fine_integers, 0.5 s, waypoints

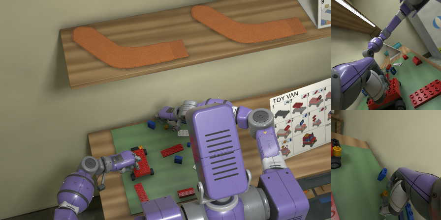R 640 16 803, 1 1 -100, 81 59 2, 16, tips 17 25 106, 17 68 108, 6 43 74, -10 40 66. L 441 195 868, 9 -46 -89, -16 87 -47, 0, tips 21 -44 80, 18 -47 124, 6 -44 74, -10 -40 66. Base. Camera -371 313 2361, 57 -16 -81, -28 -96 0
64042,1605,80282,14234,27938,252,1576,1706,2520,10600,1738,6846,10786,629,4346,7446,-1014,4038,6632,44081,19510,86819,-2680,29905,-7366,0,2120,-4389,8028,1763,-4731,12441,592,-4386,7420,-967,-4042,6618,0,0,0

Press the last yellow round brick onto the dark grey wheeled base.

64046,1611,80287,14233,27940,251,654,1706,3020,10600,1849,5948,10801,633,4338,7425,-1016,4036,6633,44083,19513,86811,-2682,29906,-7365,0,2154,-4466,8054,1740,-4793,12503,594,-4386,7411,-957,-4034,6657,-2,0,0
